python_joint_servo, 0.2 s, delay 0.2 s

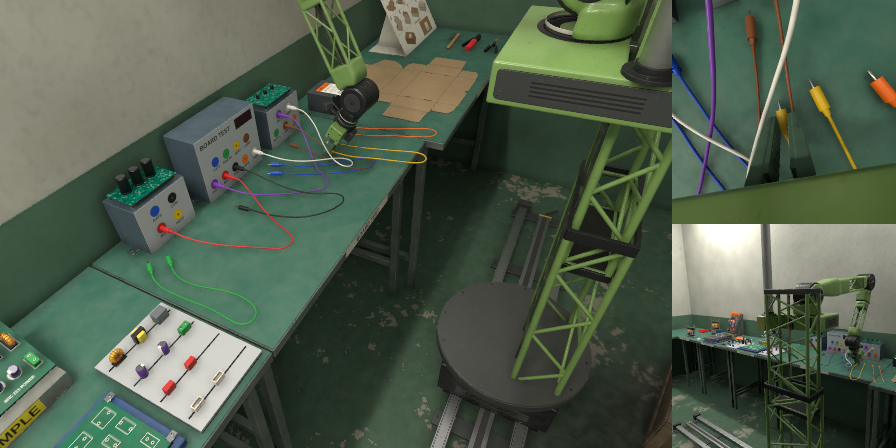R joints 5 80 127 -2 -57 -3, 698 -46 8, 50 -1 -87, -1 -100 0, 12. Torso joints 979. Base. Camera 40 1041 790, 39 -65 -65, -88 -47 -5
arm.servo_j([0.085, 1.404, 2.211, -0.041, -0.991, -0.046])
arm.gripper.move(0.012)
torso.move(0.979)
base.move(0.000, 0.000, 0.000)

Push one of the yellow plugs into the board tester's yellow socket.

arm.servo_j([0.108, 1.363, 2.318, -0.052, -1.057, -0.063])
arm.gripper.move(0.007)
